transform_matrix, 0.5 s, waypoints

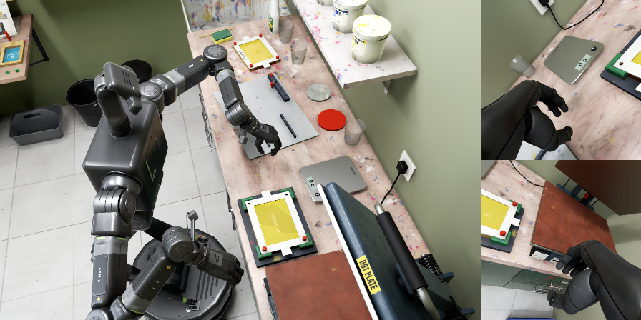R 341 -342 202, 0 0 -100, 100 0 0, 38, tips 15 20 124, 21 74 125, 4 74 126, -12 74 122, -28 76 109. L 432 199 103, 0 0 -100, -100 -7 0, 24, tips 15 -28 124, 24 -66 125, 6 -66 125, -10 -40 66, -22 -39 60. Base. Camera 494 -835 1383, -10 61 -79, 99 10 -5
right matrix: -0.002 1.000 0.001 0.341 1.000 0.002 0.001 -0.342 0.001 0.001 -1.000 0.202; gripper: 0.038; thumb: 0.015 0.020 0.124; index: 0.021 0.074 0.125; middle: 0.004 0.074 0.126; ring: -0.012 0.074 0.122; little: -0.028 0.076 0.109
left matrix: 0.071 -0.997 0.001 0.432 -0.997 -0.071 0.002 0.199 -0.002 -0.001 -1.000 0.103; gripper: 0.024; thumb: 0.015 -0.028 0.124; index: 0.024 -0.066 0.125; middle: 0.006 -0.066 0.125; ring: -0.010 -0.040 0.066; little: -0.022 -0.039 0.060
base: 0.000 0.000 0.000

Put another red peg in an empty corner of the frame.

right matrix: -0.002 1.000 0.001 0.340 1.000 0.002 0.000 -0.342 0.000 0.001 -1.000 0.202; gripper: 0.039; index: 0.021 0.073 0.125; middle: 0.004 0.073 0.125; ring: -0.012 0.075 0.122
left matrix: 0.262 -0.965 -0.002 0.425 -0.965 -0.262 0.004 0.405 -0.004 0.001 -1.000 0.103; middle: 0.006 -0.067 0.125; little: -0.021 -0.039 0.059
